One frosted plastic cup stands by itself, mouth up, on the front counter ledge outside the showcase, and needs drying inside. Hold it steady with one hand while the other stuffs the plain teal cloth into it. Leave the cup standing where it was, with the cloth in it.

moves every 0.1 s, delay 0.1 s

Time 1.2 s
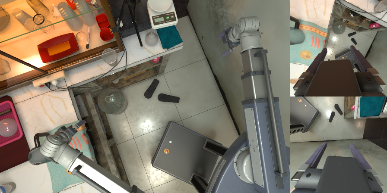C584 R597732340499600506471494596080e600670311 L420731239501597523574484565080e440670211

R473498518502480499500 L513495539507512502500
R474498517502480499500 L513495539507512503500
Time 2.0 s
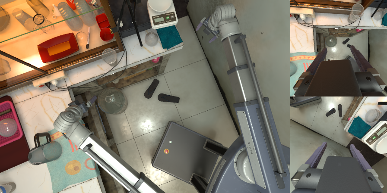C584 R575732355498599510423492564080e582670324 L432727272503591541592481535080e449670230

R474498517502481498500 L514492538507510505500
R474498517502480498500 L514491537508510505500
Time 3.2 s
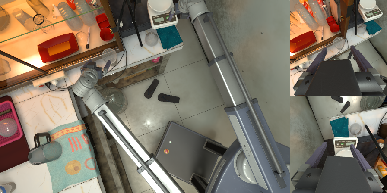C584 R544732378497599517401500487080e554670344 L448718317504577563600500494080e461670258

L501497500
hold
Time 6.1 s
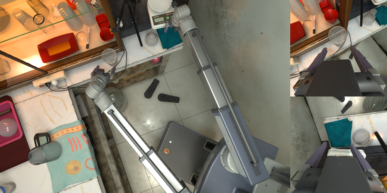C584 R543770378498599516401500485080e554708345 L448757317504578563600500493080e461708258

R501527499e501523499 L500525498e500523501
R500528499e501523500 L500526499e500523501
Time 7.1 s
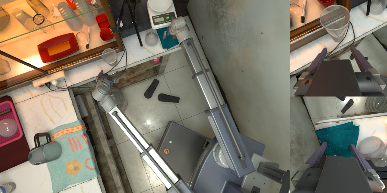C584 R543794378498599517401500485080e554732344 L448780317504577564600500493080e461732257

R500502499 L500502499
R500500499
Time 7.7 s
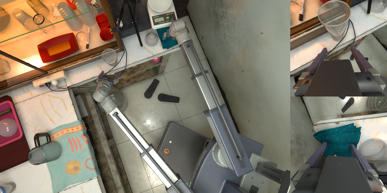C584 R543794378497598518401500485080e554733344 L448781318504576565600500493080e461733259

R500500499499500500490 L499500537
R500500499499500500490 L499500537
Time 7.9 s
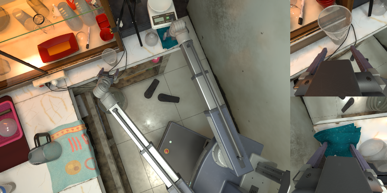C584 R543794378498598518401500485071e554733344 L448781328504576564600500493080e460733266

R499500500499500500490 L501500532
R499500500499500500490 L501500524
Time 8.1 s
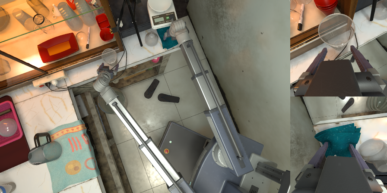C584 R543794378498598517401500485067e554733344 L448781332504576564600500493080e460733272

R499500500500500500490 L501500513
R500500500500500500490
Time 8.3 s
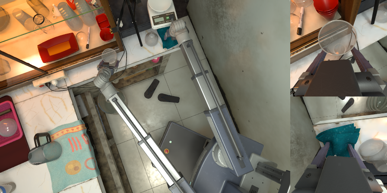C584 R543794378498598518401500485061e554733344 L449781336504577564600500493080e460733276

R500500500500500500490
R500500500499500500490
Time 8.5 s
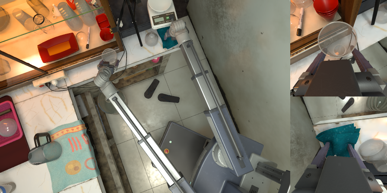C584 R543794378498598518401500485061e554733343 L449781336504576564600500493080e461733276

hold
R499500500499500500490
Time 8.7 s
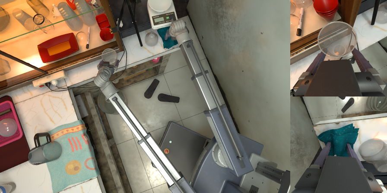C584 R543794378498598517401500485052e554733344 L449781336504576564600500493080e461733275

R499500500500500500490
R499500500500500500490
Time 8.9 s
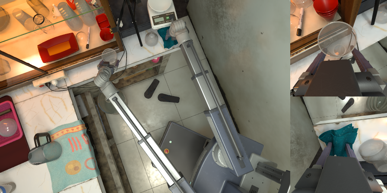C584 R543794378498598518401500485043e554733344 L449781336504576564600500493080e461733275

R500500500500500500490
R500500500499500500490
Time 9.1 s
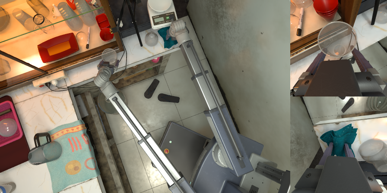C584 R543794378498598518401500485034e554733343 L449781336504576564600500493080e461733275

R500500500499500500490
R499500500499500500490
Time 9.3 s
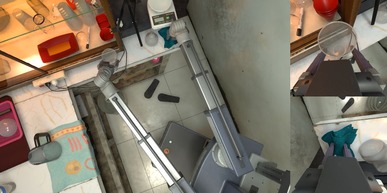C584 R543794378498598517401500485027e554733344 L449781336504576564600500493080e461733275

R499500500500500500490
R499500501500500500490
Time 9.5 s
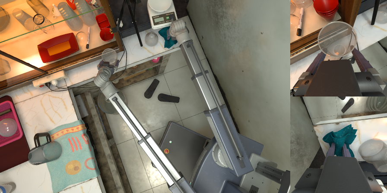C584 R543794377498598518401500485021e554733343 L449781336504576564600500493080e461733275

R500500501500500500490
R500500500499500500490
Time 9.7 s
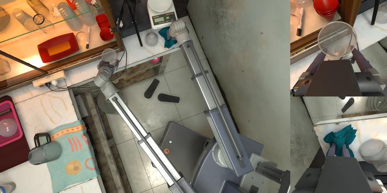C584 R543794378498598518401500485019e554733343 L449781336504576564600500493080e461733275

R500500500499500500491 L500500501
R499500500499500500491 L499500502
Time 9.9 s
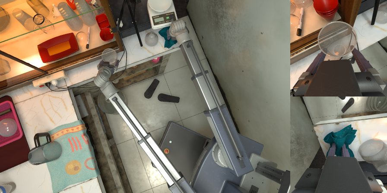C584 R543794377498598517401500485018e554733344 L449781336504576564600500493080e461733275

L499500503
hold
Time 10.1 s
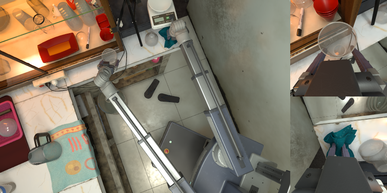C584 R543794377498598517401500485018e554733344 L449781336504576564600500493080e460733276

hold
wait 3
R502498496504504504507 L500500500499500500497
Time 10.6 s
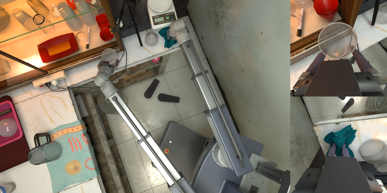C584 R543794377498598517401500485018e554733344 L449781336504576564600500493080e460733276

R504496490507507508500
R505493485510510511500 L500500500
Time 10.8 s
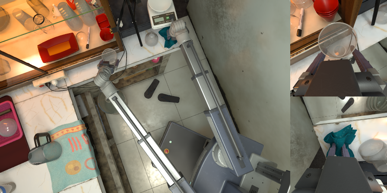C584 R544794377495598521401498488018e557733339 L449781336504577564600500493080e460733276

R504490483510511512500
R503488482509512514507 L500498499500500500497
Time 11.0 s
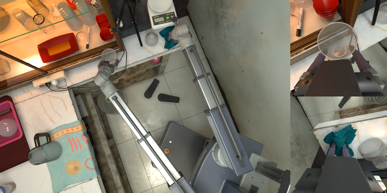C584 R545793374489595528401491494020e561733331 L449781337504577564600500493077e460733276

R501486482508512515500
R499485482507511516500 L500497499500500500497
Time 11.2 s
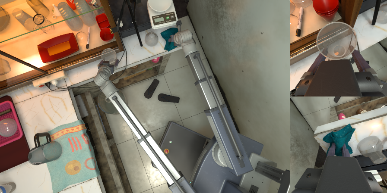C584 R545791371483592535402481502020e565733323 L448781337504577564600500493074e460733276

R497484482506510516500
R494484482504510517500 L500498498500500500497
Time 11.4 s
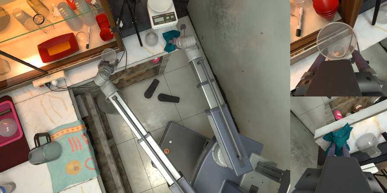C584 R544788366474587542406467509020e569733316 L449781337504577564600500493073e460733276

R491484482502510518500
R489484482500509519500 L500498499500500500497
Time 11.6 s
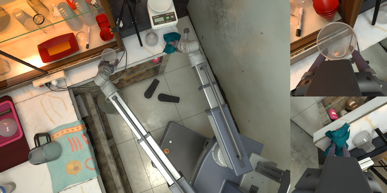C584 R543785363469583545410459513020e572733310 L449781337504577564600500493073e460733276

R486483481499508519500
R484482480498507519500
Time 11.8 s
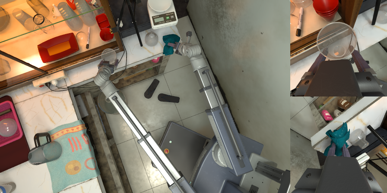C584 R541783360461579547417447519020e574733305 L448781337504577564600500493072e460733276

R482481480498506519500
R481481481497505519500
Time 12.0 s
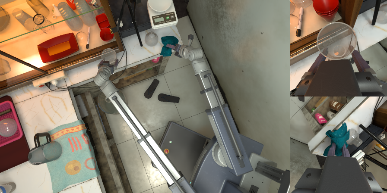C584 R537779356453574548426437523020e575733301 L448781337504577564600500493072e460733276

R479480480496504520500
R477479480495504520500
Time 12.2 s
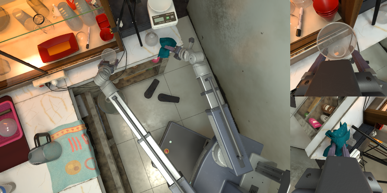C584 R533776352445568548436429527020e576733297 L449781337504577564600500493072e460733276

R476478480494504519500
R475478481494503519500
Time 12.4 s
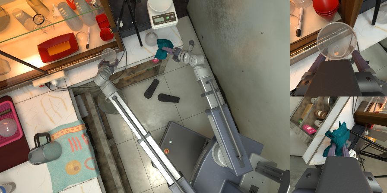C584 R528772349437562548447422532019e576733294 L449781337504577564600500493072e460733276

R474477481493502519500
R473476481493502519500
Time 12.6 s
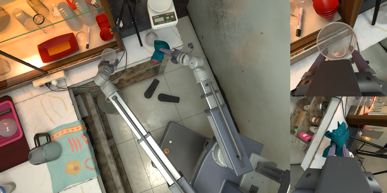C584 R523768345431555546458417537019e575733292 L449781337504577564600500493072e460733276

R473476481492502519500
R473476482491501518500
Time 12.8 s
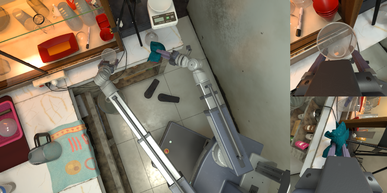C584 R517763341425548545470414542019e573733289 L449781337504577564600500493072e460733276

R472476483491500518500
R471476484490500517500
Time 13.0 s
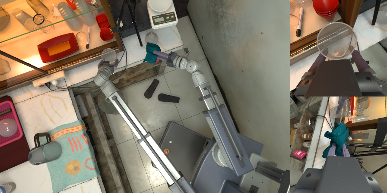C584 R512759338419541542481414548019e571733288 L449781337504577564600500493072e460733276

R470476484489500517500
R469477485488499517507
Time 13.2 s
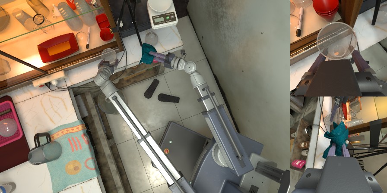C584 R505755335415534540492416554019e569733287 L449781337504577564600500493072e460733276

R469477487488498516500
R469478489487498515500
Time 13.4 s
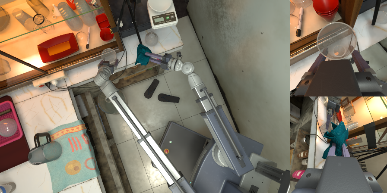C584 R499750332411527536501421561019e565733287 L449781337504577564600500493072e460733276

R469479490487498515500
R469481491486497514500
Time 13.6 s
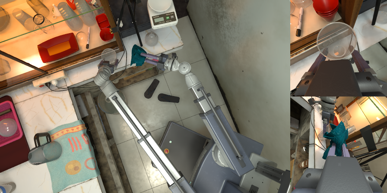C584 R493746330408521533508427568018e561733288 L449781337504577564600500493072e460733276

R469483493485496512507
R469485497483496511500
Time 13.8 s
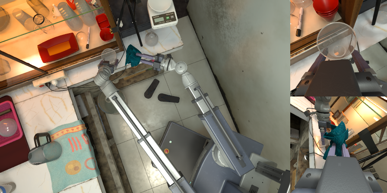C584 R486743329406515529513435575018e557733290 L448781337504577564600500493072e460733276

R469488500483496510500
R470491503483496508500
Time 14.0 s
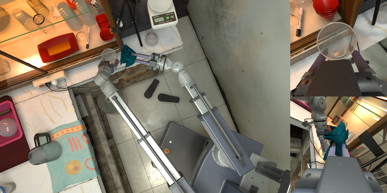C584 R480740329404511525515446583018e552733293 L448781337504577564600500493072e460733276

R470492506482495507500
R468494508481494506500
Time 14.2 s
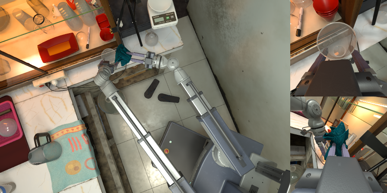C584 R473739330403509521515457589018e546733297 L448781337504577564600500493072e460733276

R466494510481494505507
R465495511482494504500
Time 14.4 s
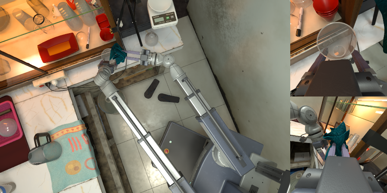C584 R466738332401508515512471595018e540733303 L448781337504577564600500493072e460733276

R465495512482493503500
R468496511483494503500
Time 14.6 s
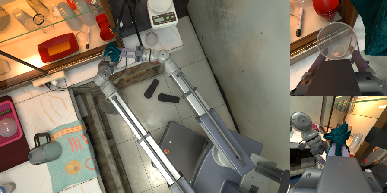C584 R457737336401506508508487599018e534733310 L448781337504577564600500493072e460733276

R473496510486495502500
R484497505491497501500
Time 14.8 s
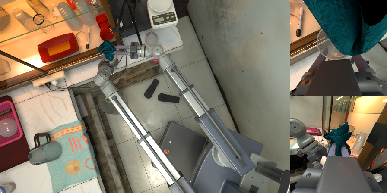C584 R452737338400506505505495600017e528733315 L448781337504577564600500493072e460733276

R495498501497498500507
hold
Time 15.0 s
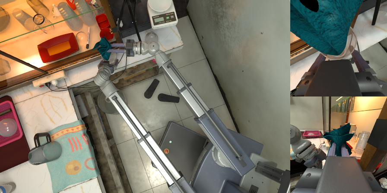C584 R450737339400505502503500600017e527733317 L448781337504577564600500493072e460733276

R501498499500500500500
hold
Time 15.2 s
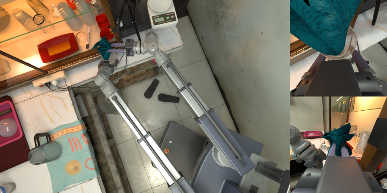C584 R450737339400506502502500600017e527733317 L448781337504577564600500493072e460733276

hold
R501498498
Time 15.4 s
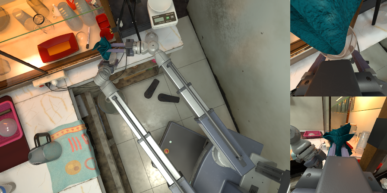C584 R450737339400505503503500600017e527733317 L448781337504577564600500493072e460733276

hold
hold
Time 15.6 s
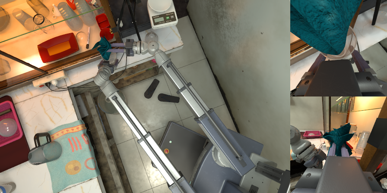C584 R450737339400505503503500600017e527733317 L448781337504577564600500493072e460733276

hold
hold
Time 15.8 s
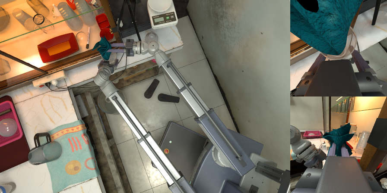C584 R450737339400506503503500600017e527733317 L448781337504577564600500493072e460733276

hold
R500497497 L501498497
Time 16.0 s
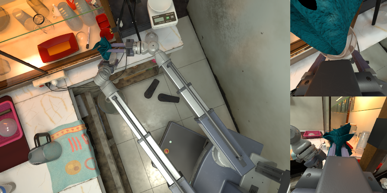C584 R450737339400506503503500600017e527733317 L448781337504577564600500493072e460733276

hold
hold
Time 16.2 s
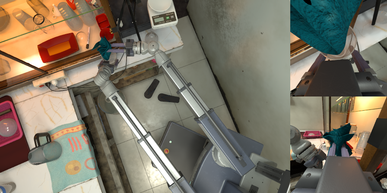C584 R450737339400505503503500600017e527733316 L449781336504577564600500493072e461733276

R501498498
hold
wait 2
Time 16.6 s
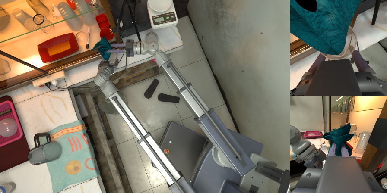C584 R450737338400505503503500600017e527733316 L449781336504577564600500493072e461733276

hold
hold
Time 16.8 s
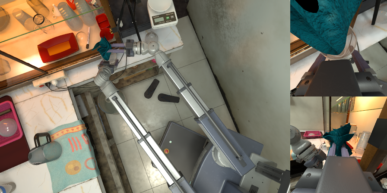C584 R450737338400505503503500600017e527733316 L449781336504577564600500493072e461733276

R502511498500500494500
R503526498500500487500
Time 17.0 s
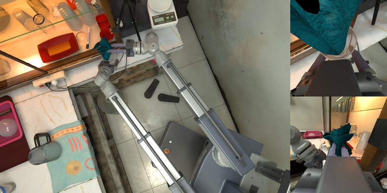C584 R450737338400506503503500600017e527733316 L449781336504577564600500493072e461733276

R502535498499500483500
R500536498499500482500
